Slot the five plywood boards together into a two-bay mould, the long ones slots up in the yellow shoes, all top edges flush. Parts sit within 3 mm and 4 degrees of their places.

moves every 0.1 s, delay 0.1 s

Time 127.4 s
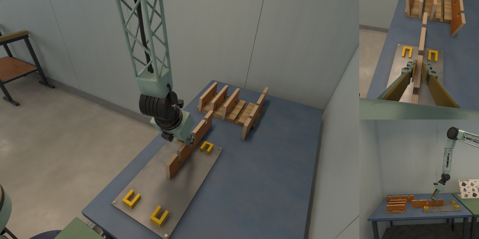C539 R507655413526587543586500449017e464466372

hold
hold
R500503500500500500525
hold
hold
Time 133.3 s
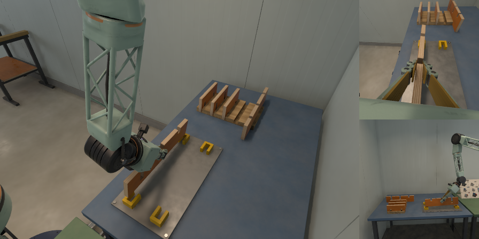C539 R479652395527572564585514448018e473475342

R500507500
R500508500
R500507499
R500504499
R501502500
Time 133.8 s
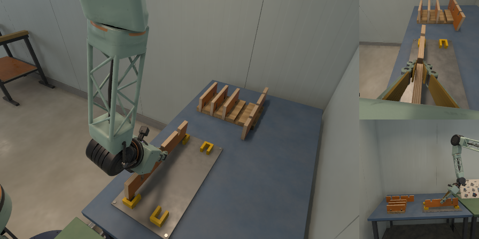C539 R479655395527572564585514449018e475478342

R502501503
R503502505500500499500
R502504504502500499500
R502505501503500498500
R504506499503500498500
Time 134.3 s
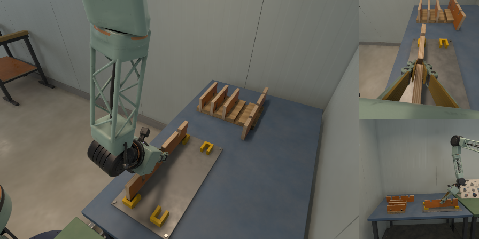C539 R480657396528571564585514448018e475480342

R505505497501500498500
R502504499498500496500
R498505501495500493500
R496507503495501491500
R495509503495500492500
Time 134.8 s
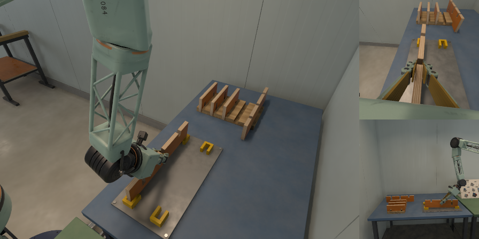C539 R480659396533569564585508448018e477485342

R496509502
R498507501
R499506500
R499505500
hold
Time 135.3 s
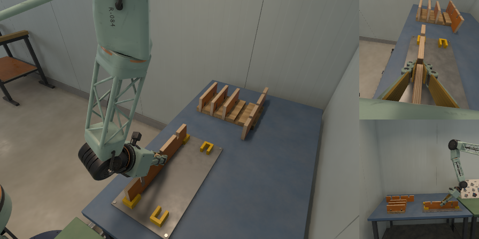C539 R479663397537570561585500448018e479490347

hold
hold
R499502500500500500524
hold
hold
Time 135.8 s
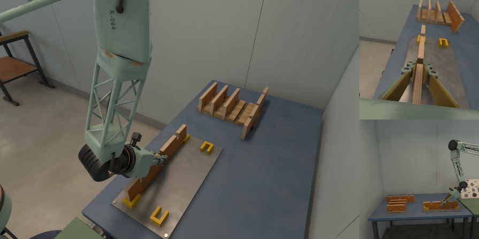C539 R479663397538569561585499448018e479491347

hold
hold
hold
R500497500
R500492500
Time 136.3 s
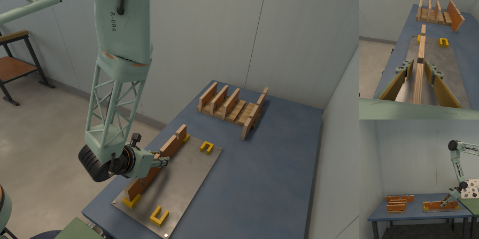C539 R478664397538569561585500448042e479492347

R500482500
R500470500
R501457500
R501446501
R510445507
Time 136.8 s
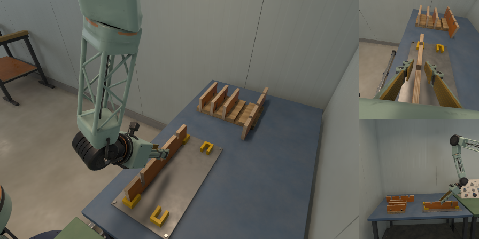C539 R479649396538569561585499448042e475479347

R525452517
R540469527
R550486532
R554496535
R556499536
